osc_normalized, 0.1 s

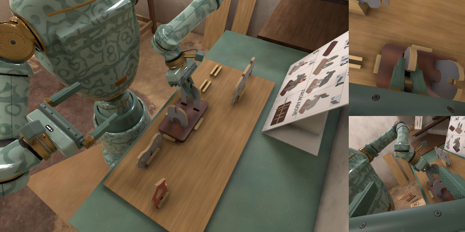R 412 -212 318, -9 99 -7, 96 7 -26, 110. L 462 96 121, 47 7 -88, 15 -99 1, 9. Camera 771 -308 681, -42 41 -81, 75 66 -5

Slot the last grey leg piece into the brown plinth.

[0.000, 0.000, 0.000, 0.000, 0.000, 0.000, -1.00, -0.006, -0.001, -0.050, 0.013, 0.003, 0.011, 1.00]
